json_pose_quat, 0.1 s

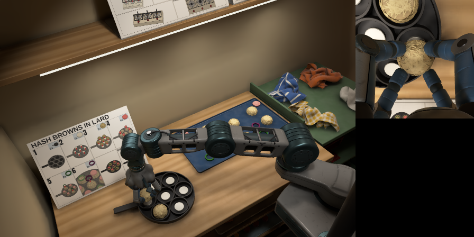R 451 573 78, 0 0 -100, 71 71 0, 43, tips 0 -30 157, 31 0 157, 0 32 157, -30 0 157. Base. Camera -227 685 1024, 69 -29 -66, -47 -88 -9
{"arm": {"position": [0.451, 0.573, 0.078], "rotation": [0.000, -0.382, -0.924, 0.001], "gripper": 0.043, "thumb": [0.000, -0.030, 0.157], "index": [0.031, 0.000, 0.157], "middle": [0.000, 0.032, 0.157], "ring": [-0.030, 0.000, 0.157]}, "base": [0.000, 0.000, 0.000]}

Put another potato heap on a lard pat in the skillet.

{"arm": {"position": [0.452, 0.575, 0.058], "gripper": 0.028, "thumb": [0.000, -0.020, 0.154], "index": [0.017, 0.001, 0.151], "middle": [0.001, 0.016, 0.152], "ring": [-0.018, 0.001, 0.153]}}
